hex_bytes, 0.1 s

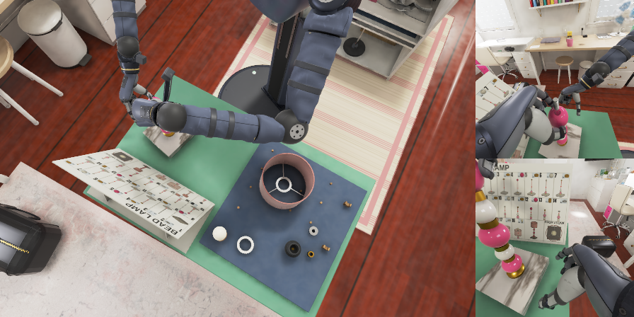R -335 1012 502, 44 82 -37, -64 0 -77, 59, tips 15 -4 125, 15 97 125, 6 43 75, -10 41 66, -22 39 59. L -250 832 429, 3 87 50, 100 0 -6, 25, tips 16 -19 125, 15 -73 125, 6 -45 62, -10 -43 56, -22 -42 51. Base. Camera 1081, 0 95 30, 100 0 0

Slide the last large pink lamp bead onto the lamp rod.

8008008008008008006228008008008008008008008008008008008008008008008008008008078017F4E597FB8328087F47C880B800800800800800800800800800800800800
